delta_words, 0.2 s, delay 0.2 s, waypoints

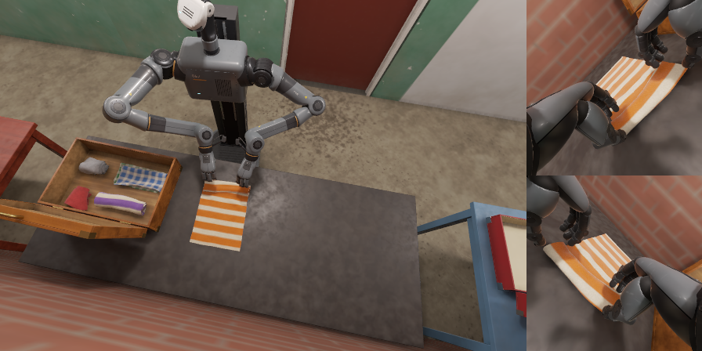R -223 1153 498, 0 100 -9, 7 -9 -99, 37, tips 17 20 124, 26 73 124, 6 73 124, -15 74 121. L -67 1156 474, -1 100 -8, 38 8 92, 36, tips 17 -20 124, 26 -73 124, 6 -73 125, -15 -74 121. Base. Camera 1999, 2 92 39, 100 -3 0

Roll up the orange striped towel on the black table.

R down 13 near 2 tipnear 3 tipright 1 close 4t500506499i500498500m500499500r500499500 L left 1 down 12 near 3 close 5t500494499i500502500m500502500r500501500 B500500500
